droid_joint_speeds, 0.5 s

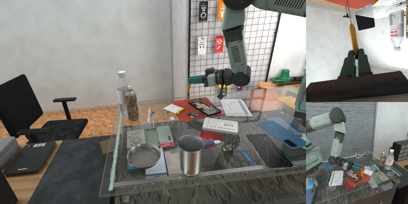R joints 62 69 -17 128 8 -91 18, 95 -546 122, 17 -96 -21, 98 18 0, 12. Camera 861 -116 441, -67 -60 -44, -64 76 -7

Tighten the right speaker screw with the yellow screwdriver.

[0.03, -0.54, -0.06, -0.06, -0.53, 1.46, 0.10, 0.91]
